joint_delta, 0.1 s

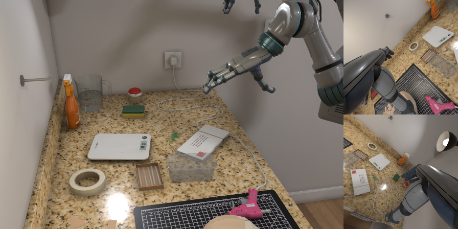R joints 152 6 70 66 -14 -84 39, 461 132 469, 0 0 -100, 73 68 0, 93, tips 15 -10 122, 21 103 119, 4 105 123, -13 105 119, -28 101 98. L joints 145 -6 -105 105 -140 94 76, 236 590 367, -1 3 -100, -81 -59 -1, 93, tips 15 37 105, 21 -131 99, 4 -132 103, -13 -133 99, -32 -124 77. Torso joints 834. Camera -113 1358 756, 52 -71 -48, -81 -59 0

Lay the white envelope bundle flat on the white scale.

L521522568528556429425500t500500500i500500500m500500500r500500500l500500500
